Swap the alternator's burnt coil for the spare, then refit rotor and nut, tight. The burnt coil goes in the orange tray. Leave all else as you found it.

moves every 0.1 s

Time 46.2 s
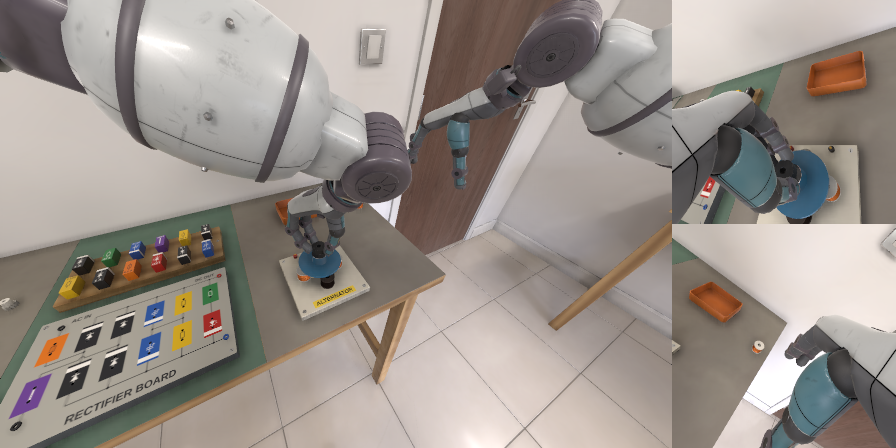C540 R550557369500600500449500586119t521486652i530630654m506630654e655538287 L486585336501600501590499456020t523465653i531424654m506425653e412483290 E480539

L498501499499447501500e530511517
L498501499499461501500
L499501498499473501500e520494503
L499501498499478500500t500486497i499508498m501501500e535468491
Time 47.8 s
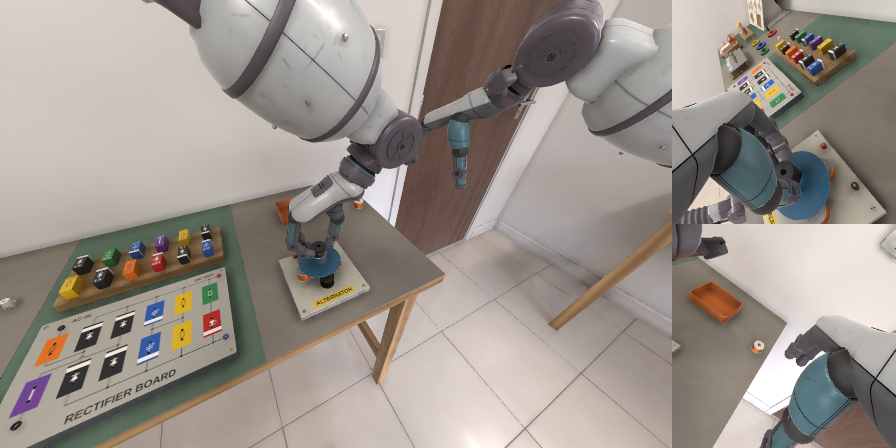C540 R550557369500600500449500586119t521486652i530630654m506630654e655538287 L485585336499600500597501524025t522469653i530423654m506424654e434470289 E480539

L501502500500557500500t499501500i500498500m500497500e426551514
L500502501501560499500t500504500i500494500m500493500e429547505
L501501500501560499500i500492500m500493501e433538495
L502499499501560499500t500501500i500495500e431539488
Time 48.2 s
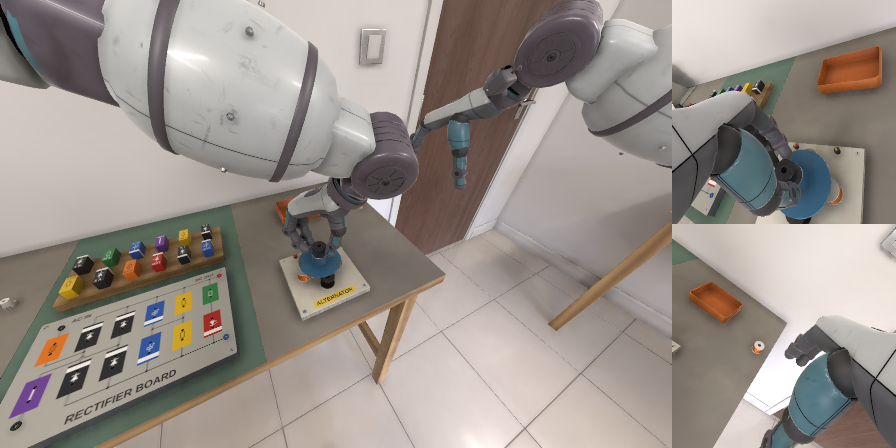C540 R550557369500600500449500586119t521486652i530630654m506630654e655538287 L486585336499600499585500447034t522471653i530416654m506417654e408488291 E480539

L502499499501560499500t500499500
L501500499501560499500t500498500
L500499499501558499500e442518467
L500499499501556499500
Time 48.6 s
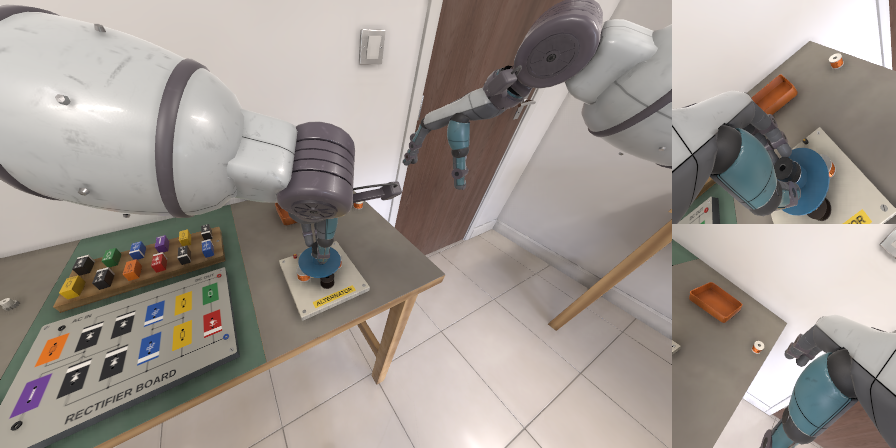C540 R550557369500600500449500586119t521486652i530630654m506630654e655538287 L486585336499600499520499402035t522470653i530414654m506415655e384498283 E480539

L500498499501551498500e453517467
L500499499500547498500
L500498500501543498500
L500499500501539498500e479512483
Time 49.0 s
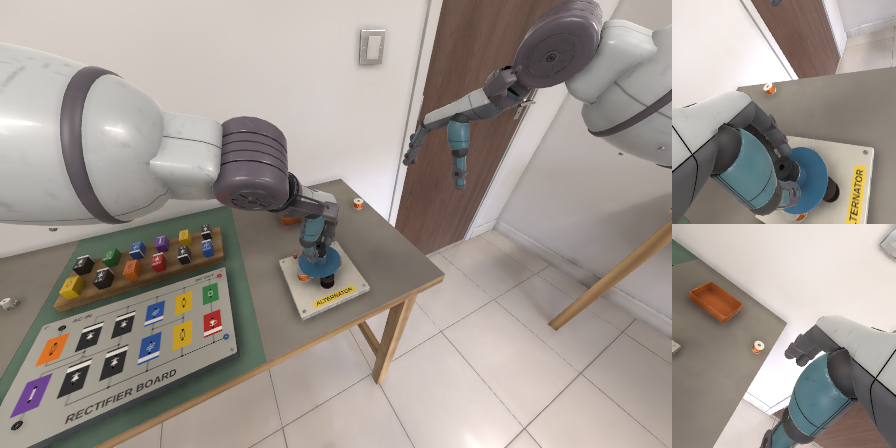C540 R550557369500600500449500586119t521486652i530630654m506630654e655538287 L486585336498600499455499410034t522470653i530414654m506415655e369504273 E480539

L500499500501535498500
L500498500501533498500
L500498501500533499500e489526499
L500499501500534499500e491545506
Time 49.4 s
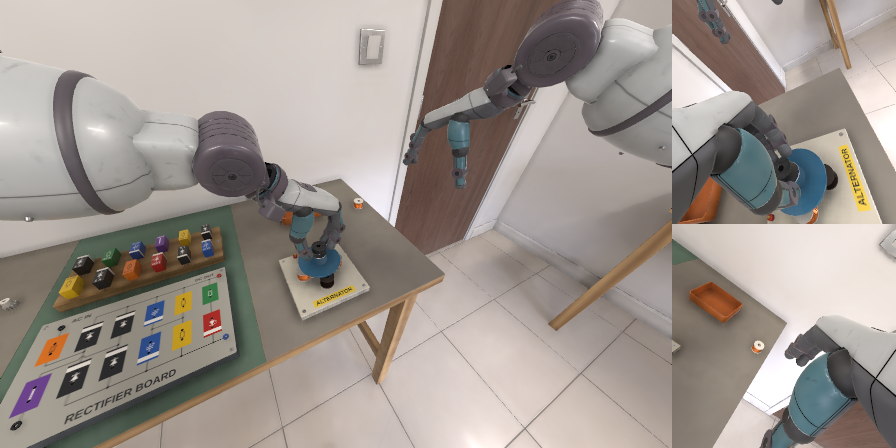C540 R550557369500600500449500586119t521486652i530630654m506630654e655538287 L486585335499600500420499440034t522470653i530414654m506415655e364510270 E480539

L500500501500534499500e493559510
L499501501501534499500
L499500501501538499500
L500499500500542500500
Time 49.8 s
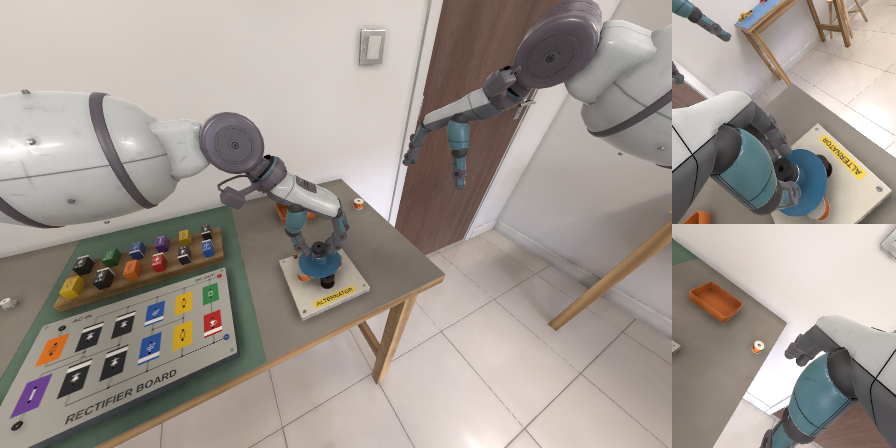C540 R550557369500600500449500586119t521486652i530630654m506630654e655538287 L486585335500600500401500485034t522470653i530415654m506415655e364530275 E480539

L501500501500546500500
L500501501500552500500e533521532
L500501501500557500500
L500499501500559501500e547504537
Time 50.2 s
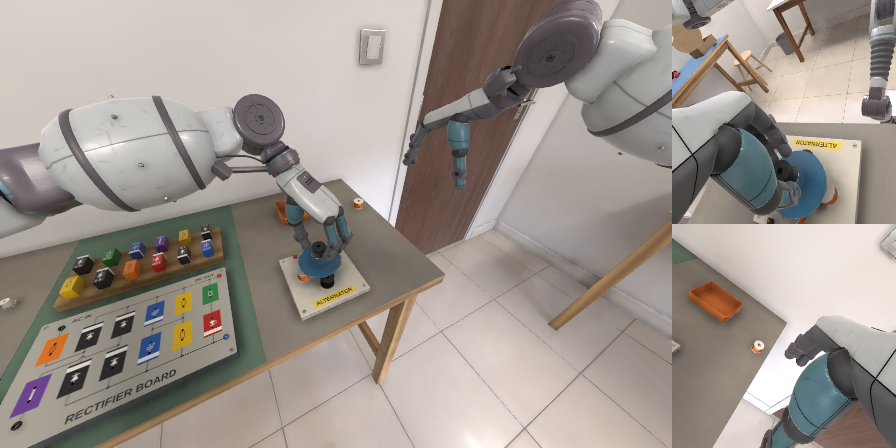C540 R550557369500600500449500586119t521486652i530630654m506630654e655538287 L486585335500600500415500553034t522470653i530415654m506415655e376539287 E480539

L501499501500559501500e551493536
L501499502500559501500e551485532
L501499502501559501500e549464526
L501499502501559501500e547448520
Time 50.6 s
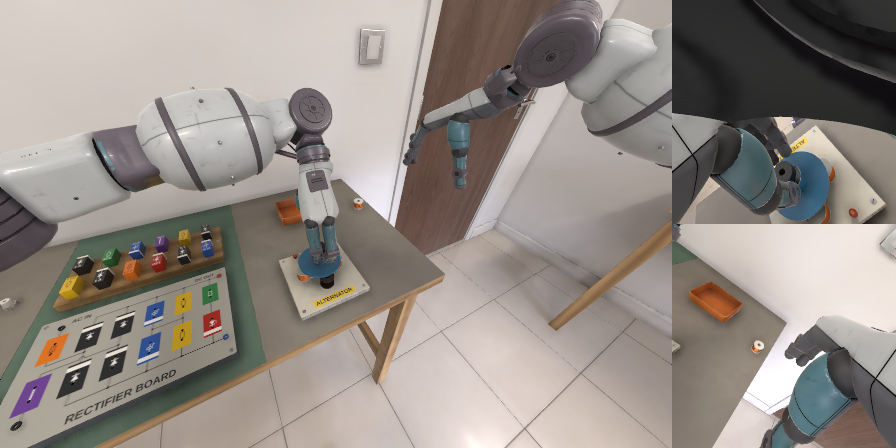C540 R550557369500600500449500586119t521486652i530630654m506630654e655538287 L486585335501600500481500598034t522470653i530415654m506415655e395534299 E480539

L500497502501553501500e540448513
L500499500500532501500
L500499500501512501500
L499502501
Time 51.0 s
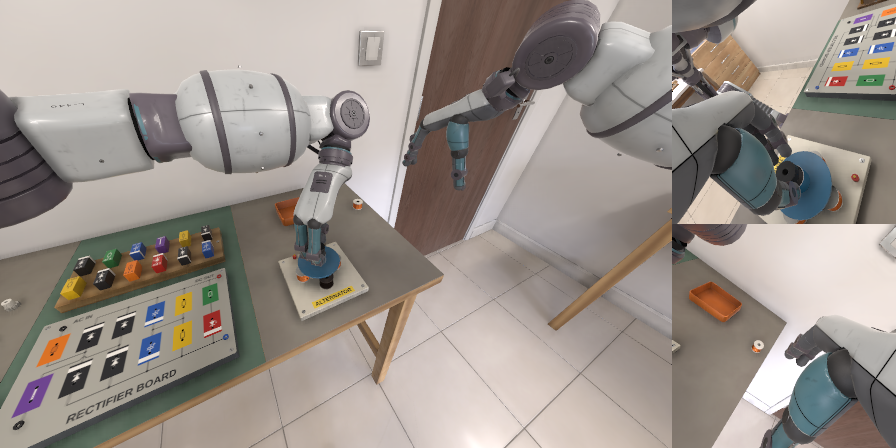C540 R550558370500600500449500586119t521486652i530630654m506630654e655538287 L486585336500600500529500596034t522470653i530415654m506415655e405522303 E480539

hold
Li499502500m499503500
Li499504500m499505500e501492499
L500500500500499500500i500504500m500506500e501487498
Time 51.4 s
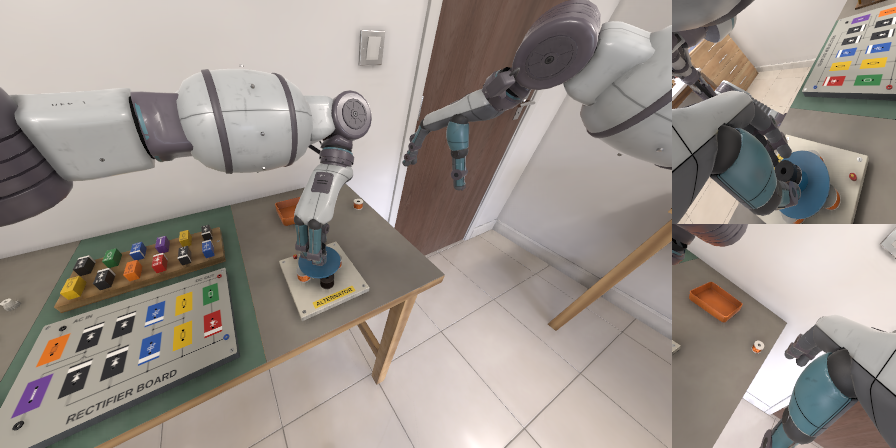C540 R550558370500600500449500586119t521486652i530630654m506630654e655538287 L486585336500600500529500596032t522470653i530416654m506418655e406521302 E480539

Li500505500m500505500e502487499
L499500500500499500500i500505500e501489498
L499500500500498500500t500497500i500501500e501493499
L500500500500497500500t500499500i501500500
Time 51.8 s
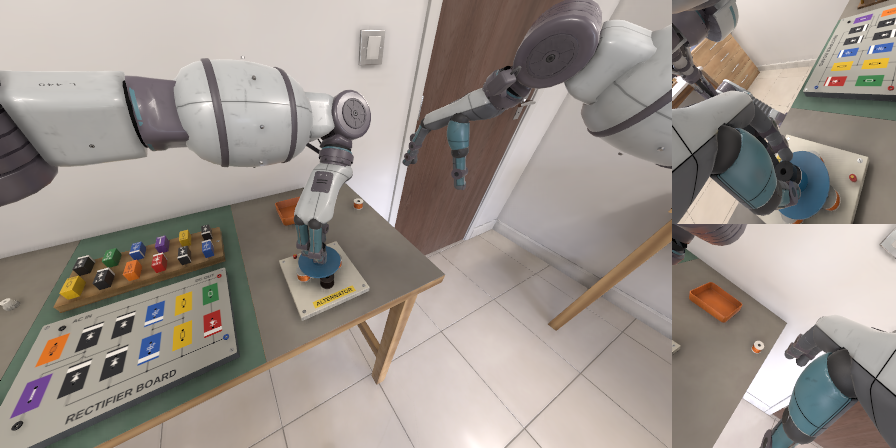C540 R550557370500600500449500586119t521486652i530630654m506630654e655538287 L486584336500600500527500596027t522469653i530422655m506423655e406516302 E480539

L500500500t500496500i500501500
L500499500500491500500i500501500m500501500
Re499500500 L500500500500471500500t500492498i499504499m500503499e483501492
L499501499500452500500t501488497i500507498m500505498
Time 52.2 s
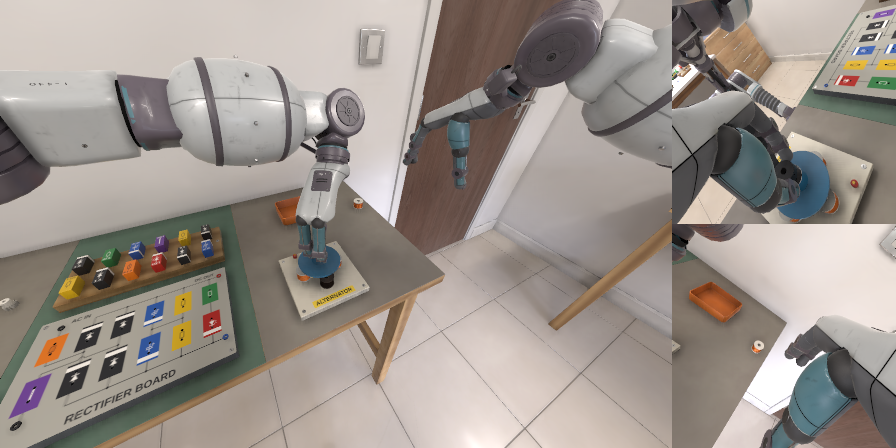C540 R550557369500600500449500586119t521486652i530630654m506630654e655538287 L486584336499600500509500600023t521467653i530422654m506424655e403516300 E480539

L499500499500443499500t501486496i500508497
L499500499500441498500t502487497e450505474
L499500499500441498500e450497468
L499499499500441499500e452486463
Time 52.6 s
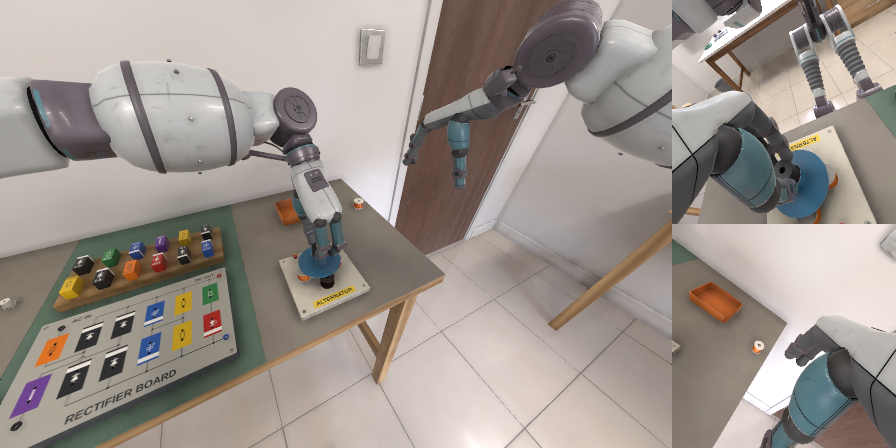C540 R550557369500600500449500586119t521486652i530630654m506630654e655538287 L486585336499600500435499576020t520465653i530423654m505424654e386517291 E480539

L499500499500441499500m501504498e456478460
L499500500501442498500
L499499500501447498500e474461462
L499499499501452498500e490449467
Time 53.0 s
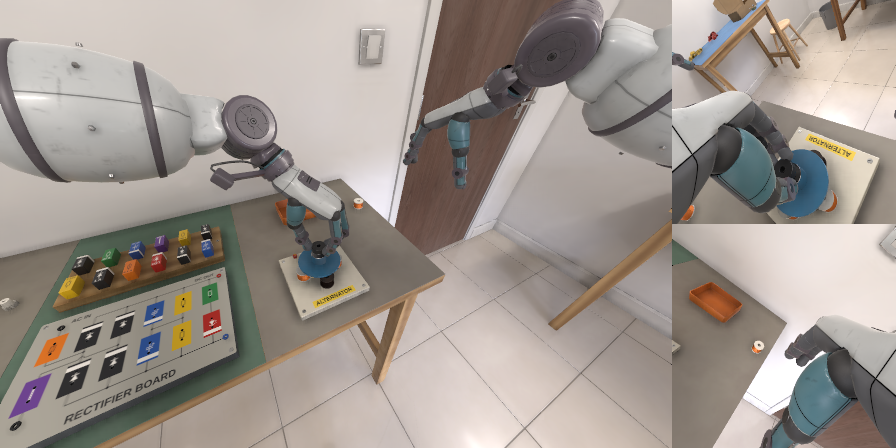C540 R550557369500600500449500586119t521486652i530630654m506630654e655538287 L486585336499600499400499506020t521464653i530422654m506423654e373505277 E480539

L500499499501460498500e505439472
L500499499502467499500
L500498500501472499500e521447483
L500498500501474500500e527451486
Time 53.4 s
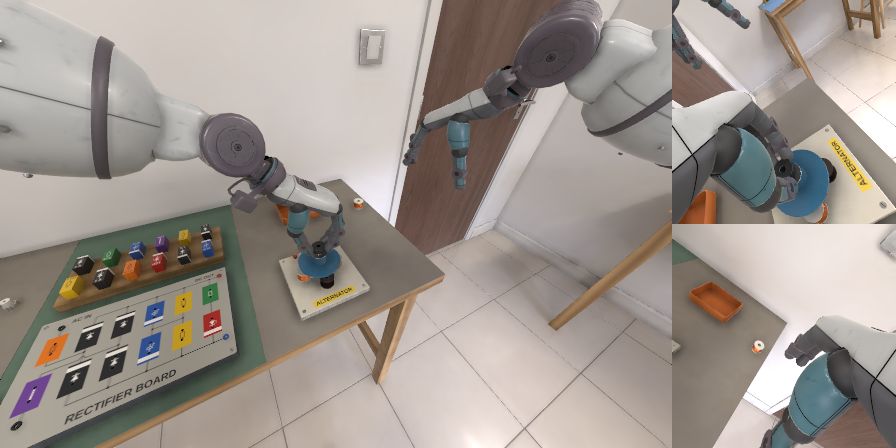C540 R550557369500600500449500586119t521486652i530630654m506630654e655538287 L486585336500600499410499457021t521464653i530422654m506423654e378481268 E480539

L500498500501476500500t503489497i499509498m500506498e536448487
L500498499501479500500e537453489
L500498499500481500500e523472493
L499499499500482500500e509489497
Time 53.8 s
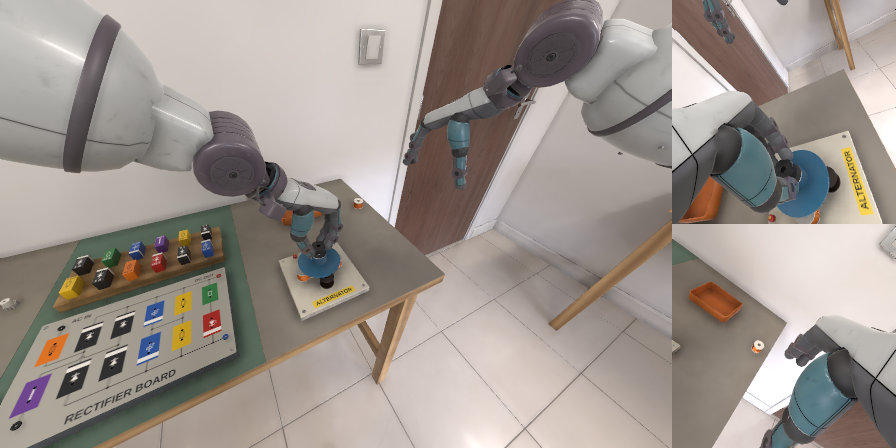C540 R550557369500600500449500586119t521486652i530630654m506630654e654538287 L486585336500600499427500432020t522464653i530422654m506424654e389466264 E480539

L499499499500483500500e500499499
L500499499500483500500e493508502
L500499499500482501500e487516505
L500500499501478501500e484524509
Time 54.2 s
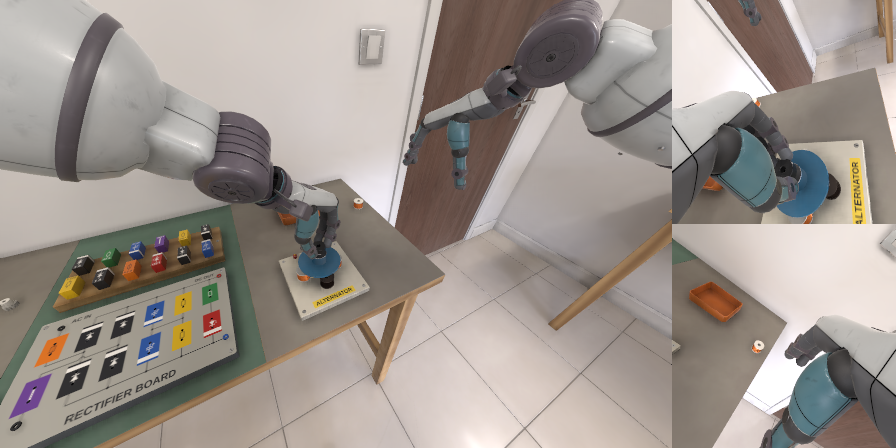C540 R550557369500600500449500586119t521486652i530630654m506630654e655538287 L486585336500600499446499416020t522464653i530422655m506424654e387468265 E480539

L500500499501469501500e483535517
L500500499500460500500e496530523
L500500500500451500500
L500500500500446501500e547490528
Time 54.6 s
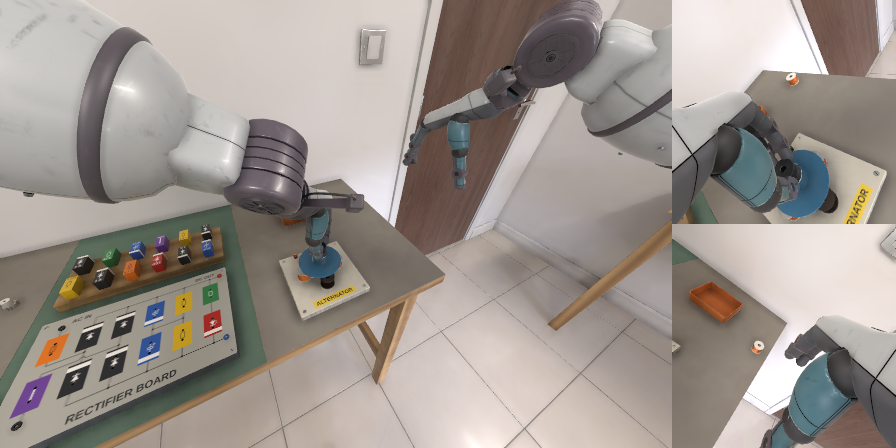C540 R550557369500600500449500586119t521486652i530630654m506630654e655538287 L486585336502600500496500400020t523464653i530422655m506425654e387478273 E480539

L500500500500444502500e551495532
L500500500499444502500e542515537
L499501500499444501500
L498501500499443501500
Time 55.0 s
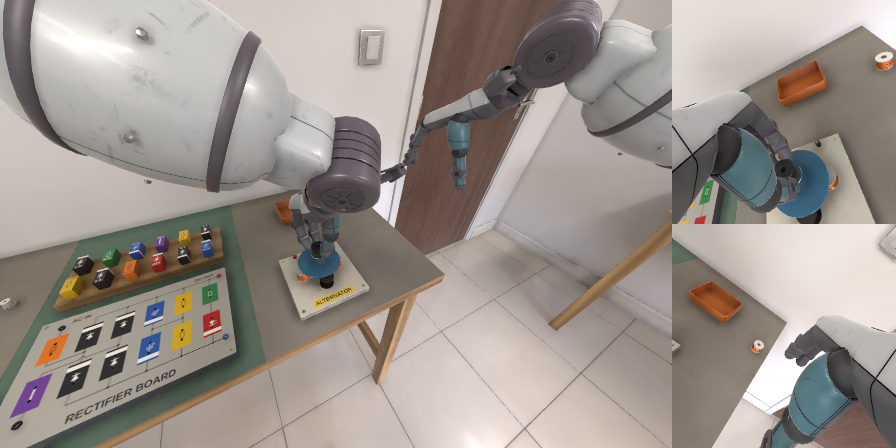C540 R550557369500600500449500586119t521486652i530630654m506630654e655538287 L486585336502600500568499426020t522465653i530423654m506425654e403481286 E480539

L499500499499442502500t501488497m500503499e546506524
L499500499498441502500
L499501499498449502500e531509516
L499501499499463501500
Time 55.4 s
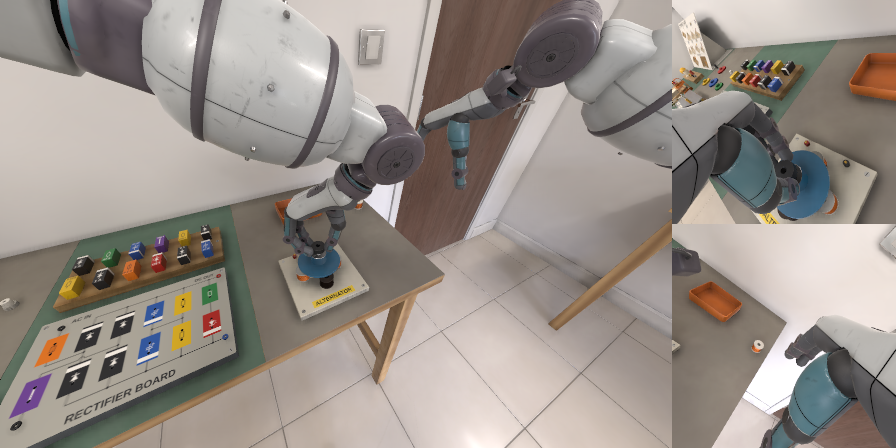C540 R550557369500600500449500586119t521486652i530630654m506630654e655538287 L485585336501600501600499496020t522465653i530423654m505426654e418485294 E480539

L499500499499474501500e522490501
L499501498499478501500e540463489
L500500499499478500500e557447479
L500499500499480500500e554455479
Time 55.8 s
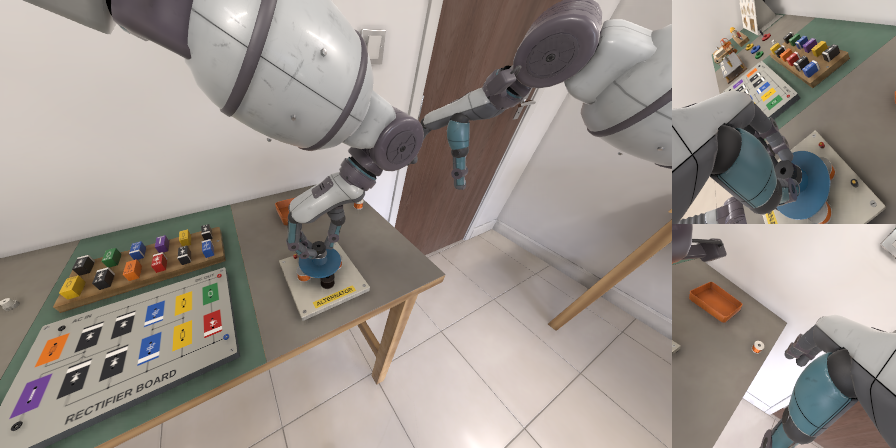C540 R550557369500600500449500586119t521486652i530630654m506630654e655538287 L486585336500600501595500530020t522466653i530424654m505426653e433473290 E480539

L499498500499488500500
L498497501
L498497500
L499496500
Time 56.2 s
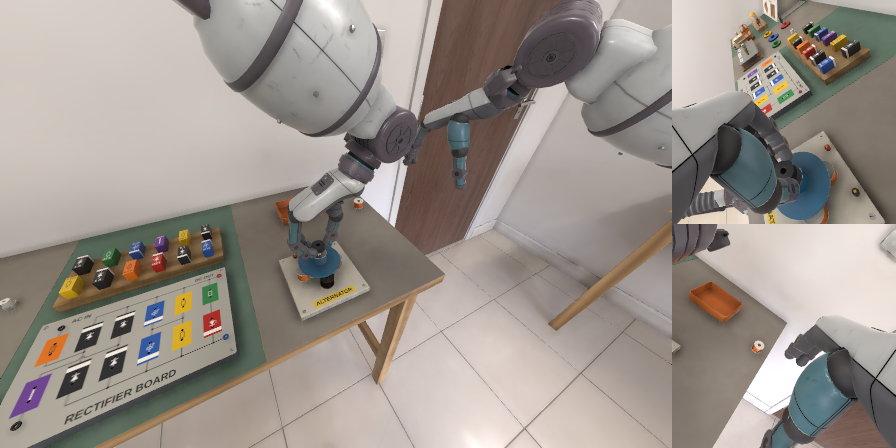C540 R550557369500600500449500586119t521486652i530630654m506630654e655538287 L486584336500600500591500541020t522466653i530423654m505426654e440467287 E480539

hold
Lt500487497m501502499
hold
hold
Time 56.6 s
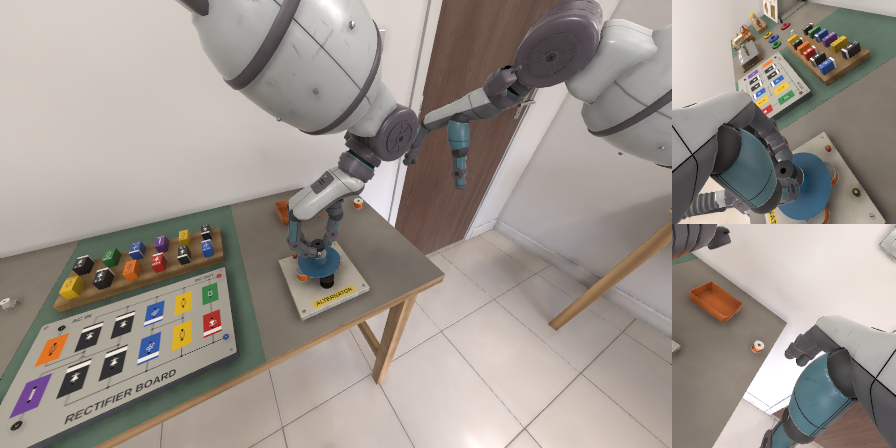C540 R550557369500600500449500586119t521486652i530630654m506630654e655538287 L485583336500600500591500540020t522465653i530423654m506426654e440467287 E480539

Rt500502501i500498501m500498500 L500493500
Rt500505501i500494501m500494500 L499486499
Rt500508501i500492501m500491500 L498475499e487494493
Rt500510501i500491500m500489500 L495471496500501500500e479495493
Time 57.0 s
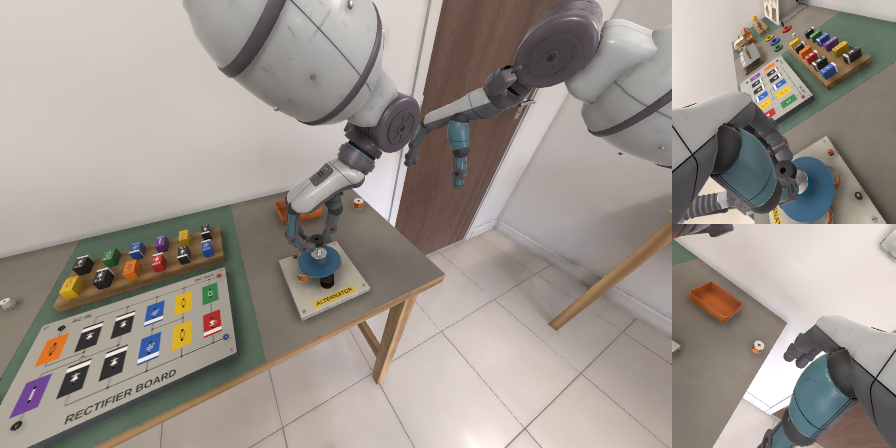C540 R550557369500600500449500586112t522492653i530623655m506625654e655538287 L485578336500600500592500540020t521465653i530423654m506425654e438465285 E480539

Rt500511500i500491500m500489500 L482474491500503500500e465496490
Rt500511500i500490500m500489500 L469483484500504500500e454498487
Rt500511500i500490500m500490500 L457493478500506500500e443504486
Rt500510500i500489500m500490500 L452498475500507500500e438508484
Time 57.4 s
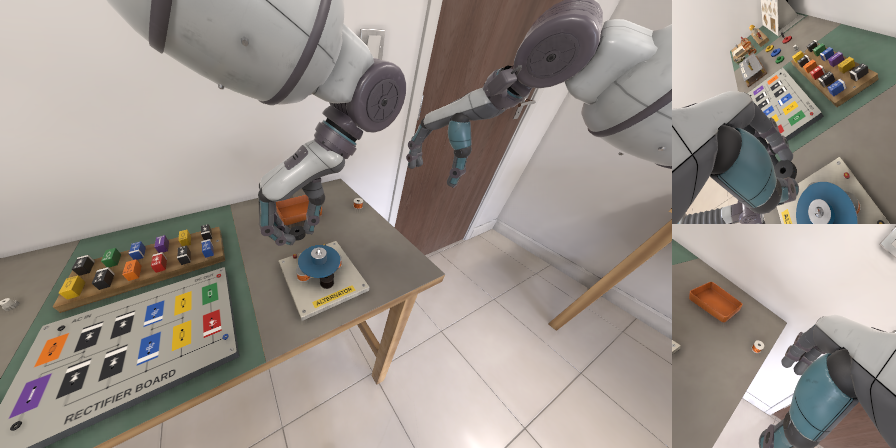C540 R550557369500600500449500586085t522506653i530610655m506610654e655538287 L474570330500600501594500535020t521465653i530423654m506425654e420465281 E480539

Rt500511500i500489500m500489500 L450501474499507500500e433516483
Rt500510500i500489500m500489500 L450501474499507500500e438513477
Rt500510500i500489500m500489500 L450501474499507500500
Rt500509500i500494500m500490500 L450499474500507501500
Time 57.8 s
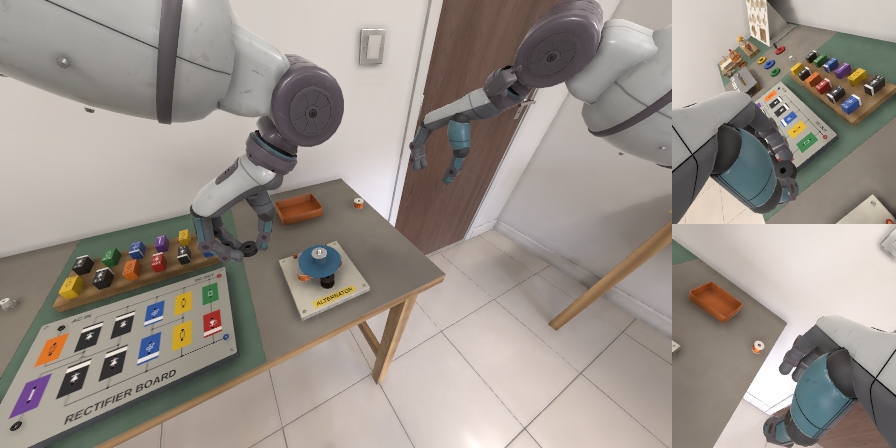C540 R550557369500600500449500586058t522518653i530596655m506597655e655538287 L454570320501600500597499525020t521465653i530423654m506425654e395469271 E480539

Rt500508500i500495500m500495500 L452500474500506501500
Rt500502500i500496500m500496500 L455500476500506501500e449517468
Rt500503500 L464501481499505501500e457521476
R498501500500499500500t500507499i500494499m500496499 L475501488499503500500e472514482
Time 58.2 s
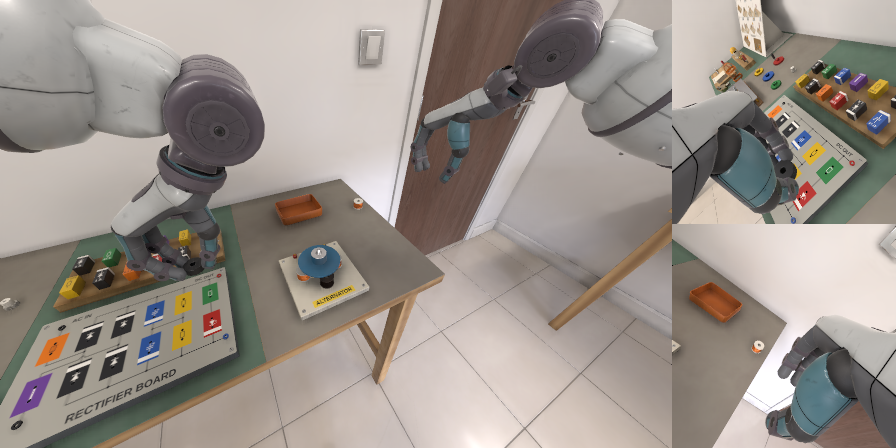C540 R550557369500600500449500586046t522524653i530590655m506590654e655538287 L435570311500600501599500516020t521465653i530423654m506425654e375474258 E480539

R493502498500495500500t500501500i500499500m499500500 L488500495
R488504494499491500500m500501500 L497499498500501501500
R479506489499486500500t500498500 L501500500
R473508486500483500500
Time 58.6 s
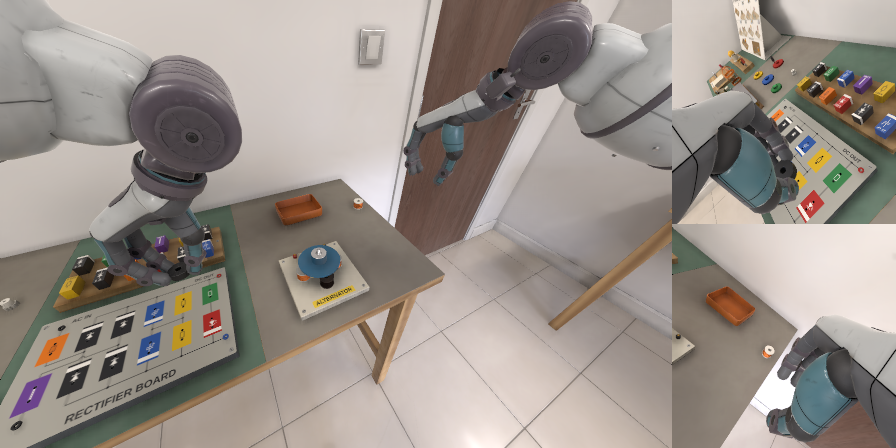C540 R545558367500600500440500580043t521526653i530589655m506590654e653539290 L432570309500600501599500515020t521465653i530423654m506425654e372475255 E480539

R469509484500481500500e493500512
R469509484500480500500
R469508485500480500500
R469509485499480500500
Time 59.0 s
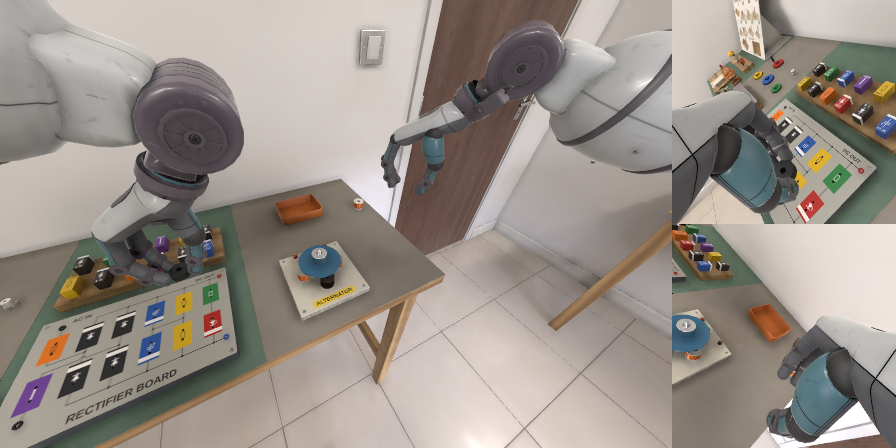C540 R532562361501600500420500560043t522526653i530589655m506590654e650540295 L432571309500600500599500515020t521465653i530423654m506425654e372475256 E480539

R468508485499480501500
R469509484499480501500
R470508484500481501500e485504519
R469508484500481500500e482504522
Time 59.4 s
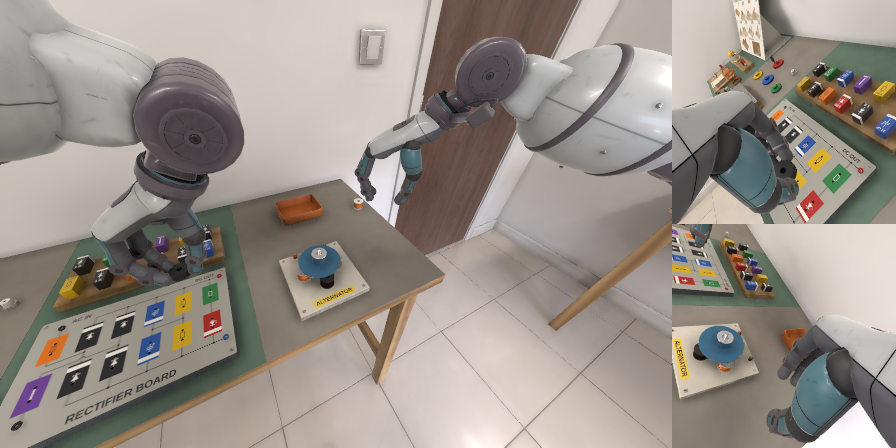C540 R519565354500600500406500535043t522526653i530589655m506590654e644542303 L432570309500600500599500515020t521465653i530423654m506425654e372475256 E480539

R469508485500480500500e480503523
R469509485499480500500
R469509485499480500500
R469509484499481500500
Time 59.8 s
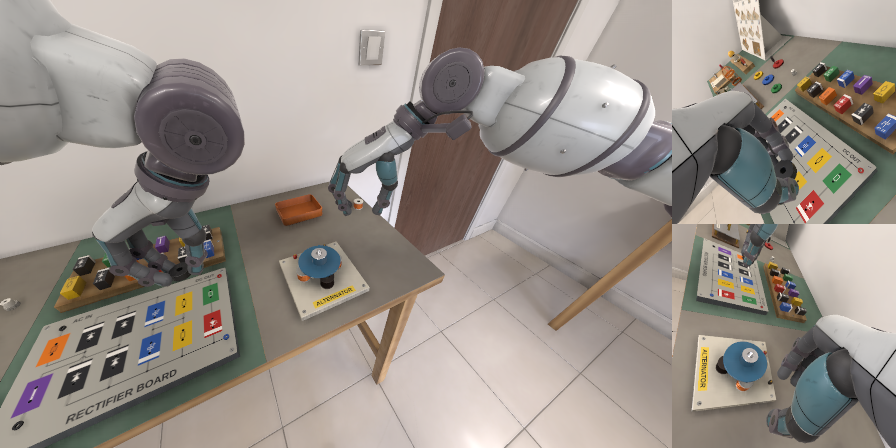C540 R507569348501600500400501508043t522526653i530589655m506590654e635544313 L432571309500600500599500515020t521465653i530423654m506425654e372475256 E480539

R469508484500481501500
R469508484500480501500
R469508485500480500500e469506525
R470508485499481500500e468505524
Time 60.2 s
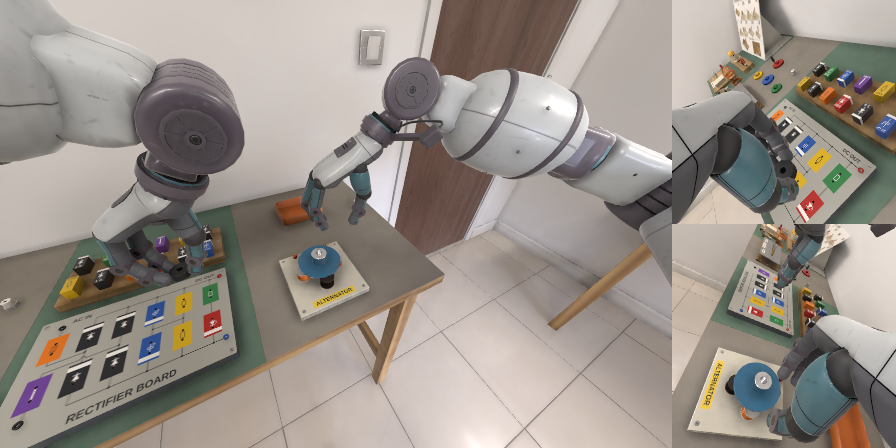C540 R494572342500600500402500480043t522526653i530589655m506590654e624547323 L432571309500600500599500515020t521465653i530423654m506425654e372475256 E480539

R475507488499485500500
R482505491500489500500
R491503495500494500500
hold
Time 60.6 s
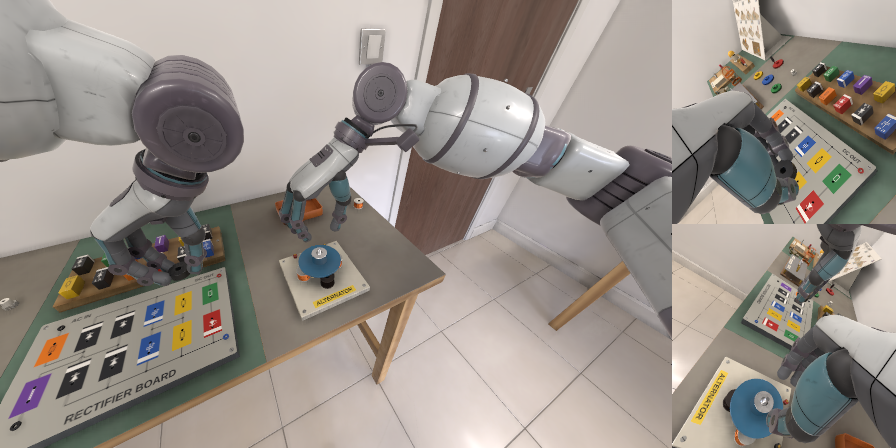C540 R486574338500600500407500463043t522526653i530589655m506590654e615549329 L432570309500600500599500515020t521465653i530423654m506425654e372475255 E480539

hold
hold
hold
hold
L499500500
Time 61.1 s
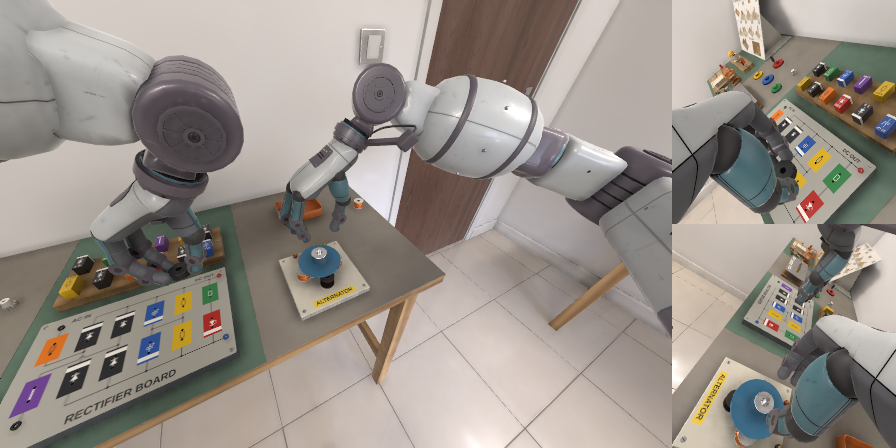C540 R486574338500600500407500464043t522526653i530589655m506590654e615549329 L432570309500600500599500515020t521465653i530423654m506425654e372475255 E480539

hold
Lt502488497m500503499
hold
hold
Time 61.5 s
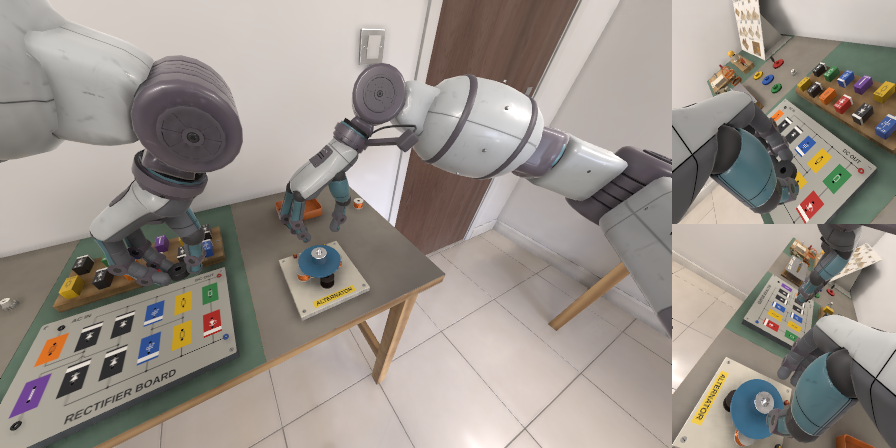C540 R486574338500600500407500464043t522526653i530589655m506590654e615549329 L432570309500600500599500515020t522465653i530423654m506425654e372475255 E480539

R498506497
R496514495
R496525495
R497530496
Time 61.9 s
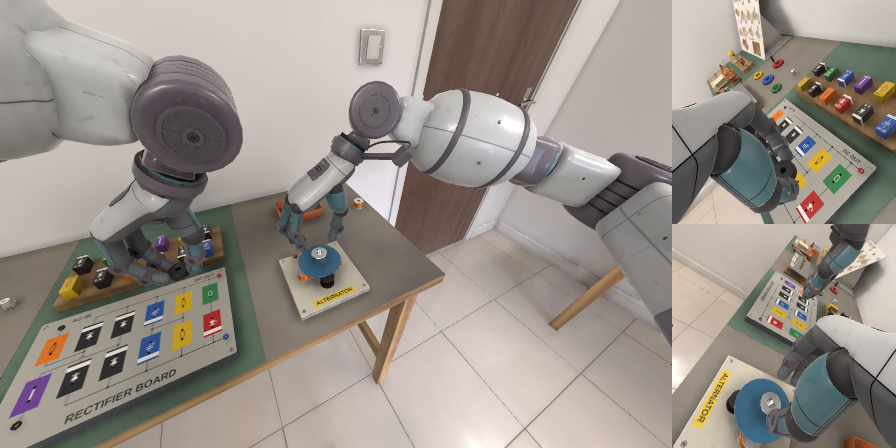C540 R485581336500600500407500464043t522526653i530589655m506590654e615551329 L432570309500600500599500515020t522465653i530423654m506425654e372475255 E480539

R499528498e505509496
R500522499e503505497
R500516500
R500512500
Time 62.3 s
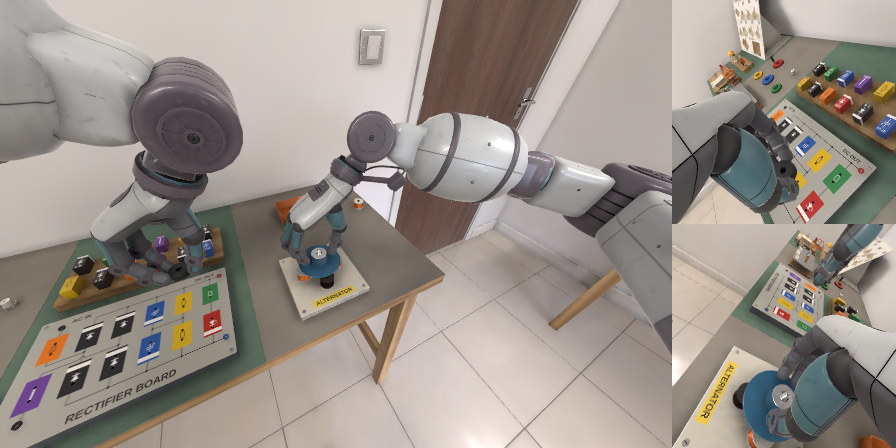C540 R485590336500600500407500464043t522526653i530589655m506590654e616555328 L432570309500600500599500515020t522465653i530423654m506425654e372475256 E480539

R500507500
hold
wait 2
Rt500503500i500496500m500497500
Rt500507500i500494500m500493500
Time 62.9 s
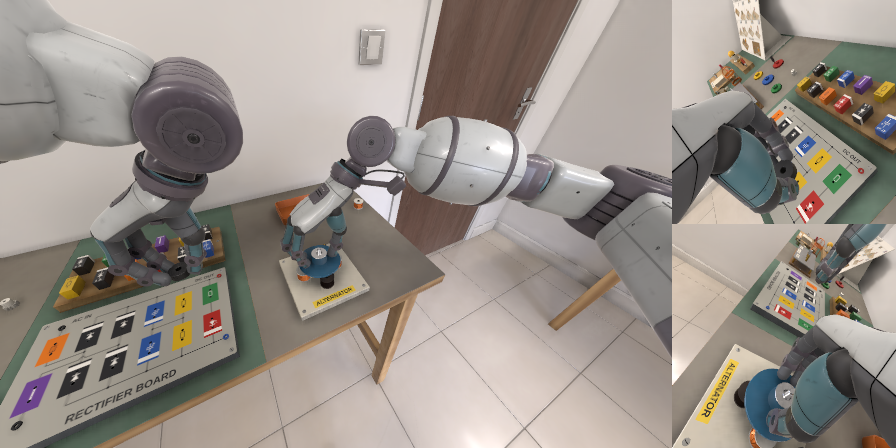C540 R485591336500600500407500464042t522527653i530589655m506590654e616556328 L432570309500600500599500515020t522465653i530423654m506425654e372475255 E480539

Rt500510500i500494500m500490500
Rt500499500i500494500m500495500
Ri500495500m500495500
R500500500t500505499i500497499m500500499
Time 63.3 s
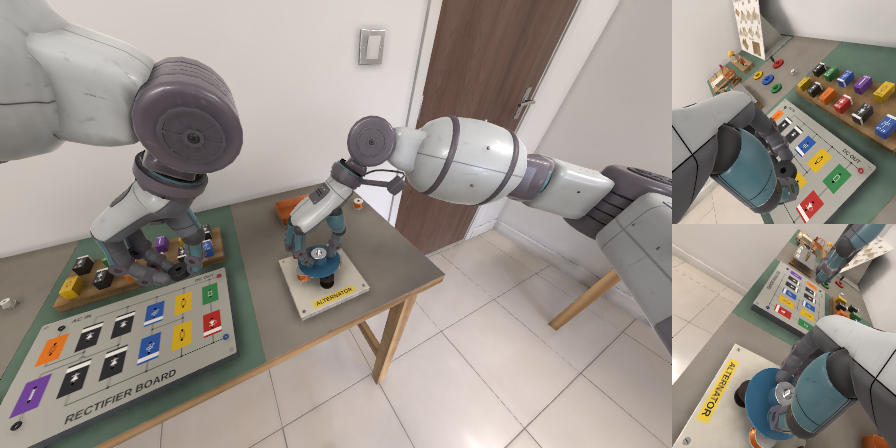C540 R485591336500600500407500464031t522530653i530581655m506581654e616556328 L432570309500600500599500515020t522465653i530423654m506425654e372475255 E480539

Rt501516497i500492498m500497499
Rt502522495i500489496m500496498
Rt501521494i500488496
R499499500t502522494i500486495m500495498
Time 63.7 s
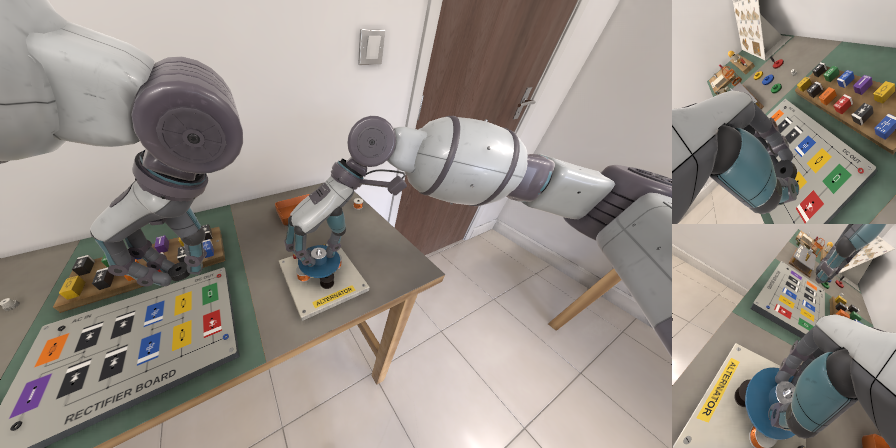C540 R485591336500600500407500464025t522534653i530580654m506579653e616556328 L432570309500600500599500515020t522465653i530423654m506425654e372475255 E480539

R499493500
R499484500t502521494
R499471500i499487496
R500461501
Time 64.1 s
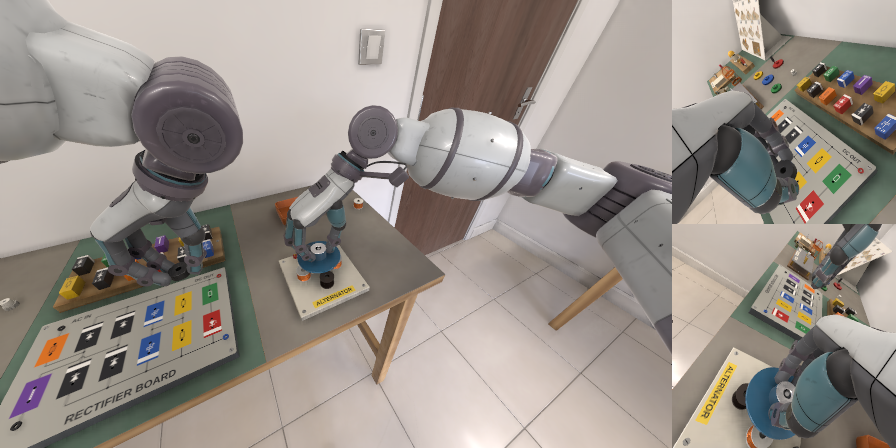C540 R485586336500600500407500464024t522534653i531579654m506579653e616554328 L432570309500600500599500515020t522465653i530423654m506425654e372475255 E480539

R504462504e501483502
R512471510
R525484519
R535493527 Li500509497
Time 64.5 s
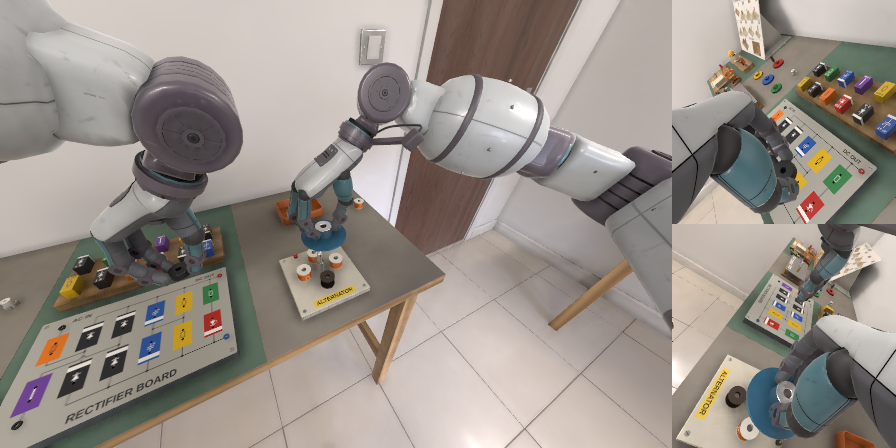C540 R490574340500600500407500464024t521535653i531579654m506579653e618549328 L432570309500600500599500515020t522465653i530423654m506425654e372475256 E480539

R541499531
R543501532e524498482
R543506532e523496482
R540512531
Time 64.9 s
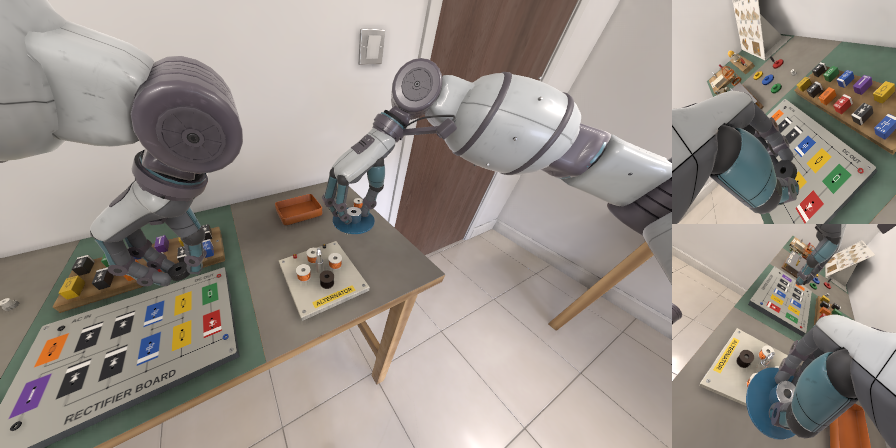C540 R507574352499600500407499464024t521535653i531579654m506579653e628548320 L432570309500600500599500515020t522465653i530423654m506425654e372475255 E480539

R532525525
R523535518
R513545509
R504546503
